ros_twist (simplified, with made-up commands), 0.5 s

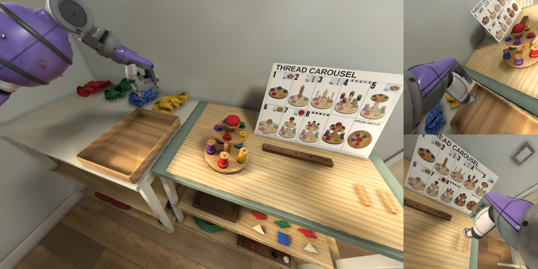R 533 -339 231, 0 0 -100, 98 -19 0, 19, tips 15 23 124, 15 71 125, 6 43 74, -10 41 66. L 535 344 231, 0 -1 -100, -86 51 0, 18, tips 15 -24 124, 15 -70 125, 6 -43 74, -10 -40 66. Base. Head 20 43. Camera 191 28 435, 69 24 -68, 33 -94 0

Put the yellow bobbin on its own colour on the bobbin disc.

right_twist: {linear: {x: 0.000, y: -0.009, z: 0.000}, angular: {x: 0.00, y: 0.00, z: 0.01}}
right_gripper: {position: 0.019}
right_thumb: {thumb_x: 0.000, thumb_y: 0.000, thumb_z: 0.000}
right_index: {index_x: 0.000, index_y: 0.000, index_z: 0.000}
right_middle: {middle_x: 0.000, middle_y: 0.000, middle_z: 0.000}
right_ring: {ring_x: 0.000, ring_y: 0.000, ring_z: 0.000}
left_twist: {linear: {x: 0.000, y: 0.000, z: 0.000}, angular: {x: 0.00, y: 0.00, z: 0.00}}
left_gripper: {position: 0.017}
left_thumb: {thumb_x: 0.000, thumb_y: 0.000, thumb_z: 0.000}
left_index: {index_x: 0.000, index_y: 0.000, index_z: 0.000}
left_middle: {middle_x: 0.000, middle_y: 0.000, middle_z: 0.000}
left_ring: {ring_x: 0.000, ring_y: 0.000, ring_z: 0.000}
cmd_vel: {linear: {x: 0.000, y: 0.000}, angular: {z: 0.000}}
head: {pan: 0.00, tilt: 0.00}
